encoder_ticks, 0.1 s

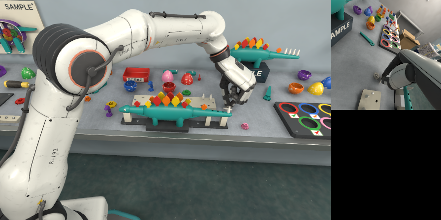R joints 51 27 74 -57 79 53, 406 -590 40, 1 4 -100, -44 -89 -4, 0, tips 21 56 176, 24 74 178, 9 62 97, -14 59 86, -30 57 78. Torso joints 261. Base. Camera -136 -269 491, 75 -10 -65, -12 -99 1
2627,2355,2893,1400,2951,2655,0,21,56,176,24,74,178,9,62,97,-14,59,86,-30,57,78,261,0,0,2048

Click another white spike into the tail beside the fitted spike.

2627,2356,2903,1401,2939,2666,0,22,59,175,24,71,178,9,62,97,-14,58,86,-30,57,79,261,0,0,2048
